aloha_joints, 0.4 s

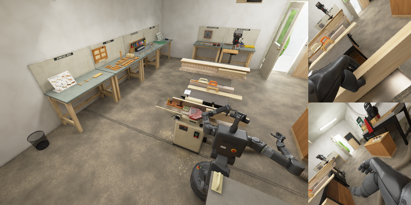R joints 87 125 -99 129 143 13 26, 381 -490 1021, 84 51 -20, 52 -86 0, 57, tips 15 11 125, 21 83 126, 4 83 126, -12 84 122, -28 85 109. L joints 80 13 -60 83 41 -89 47, 605 12 946, 0 0 -100, -99 15 0, 24, tips 15 -27 125, 20 -66 126, 3 -65 126, -13 -63 122, -28 -62 109. Torso joints 230. Base. Camera -1195 305 2289, 73 34 -59, 42 -91 -1
[1.395, 0.234, -1.042, 1.454, 0.721, -1.551, 0.829, 0.24, 0.015, -0.027, 0.125, 0.020, -0.066, 0.126, 0.003, -0.065, 0.126, -0.013, -0.063, 0.122, -0.028, -0.062, 0.109, 1.516, 2.185, -1.724, 2.256, 2.495, 0.220, 0.454, 0.59, 0.015, 0.011, 0.125, 0.021, 0.083, 0.126, 0.004, 0.083, 0.126, -0.012, 0.084, 0.122, -0.028, 0.085, 0.109, 0.230, 0.000, 0.000, 0.000]

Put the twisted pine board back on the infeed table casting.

[1.348, 0.256, -1.071, 1.501, 0.671, -1.514, 0.857, 0.09, 0.019, -0.079, 0.093, 0.020, -0.035, 0.112, 0.004, -0.051, 0.121, -0.012, -0.057, 0.120, -0.028, -0.058, 0.108, 1.516, 2.184, -1.724, 2.255, 2.495, 0.220, 0.454, 0.59, 0.015, 0.011, 0.125, 0.021, 0.083, 0.126, 0.004, 0.083, 0.126, -0.013, 0.084, 0.122, -0.028, 0.085, 0.109, 0.230, 0.000, 0.000, 0.000]
